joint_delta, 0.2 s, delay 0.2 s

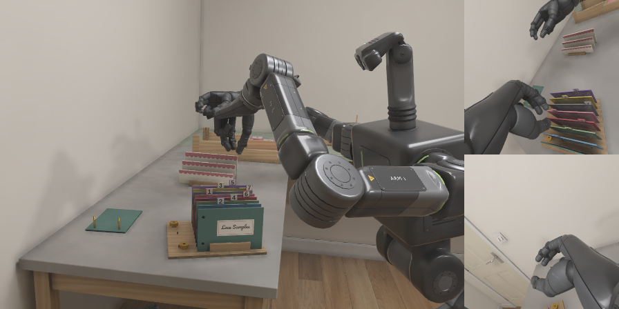R joints 98 88 -63 122 -98 31 -84, 516 -272 319, 43 86 -27, 90 -43 9, 27, tips 15 26 125, 24 68 126, 6 67 125, -10 40 66, -21 39 59. L joints 105 20 -55 100 84 -85 24, 472 -38 258, 3 -10 -99, -55 83 -10, 13, tips 15 -33 124, 24 -61 126, 6 -61 125, -10 -40 66, -21 -39 60. Torso joints 165. Base. Camera 633 942 477, -15 -96 -23, -99 15 4

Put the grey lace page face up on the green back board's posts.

R500499500500500501499499t500500500i500500500r500500500l500500500 L441467500509527547381499t500500500i500501499m501500500r500500500l500500500
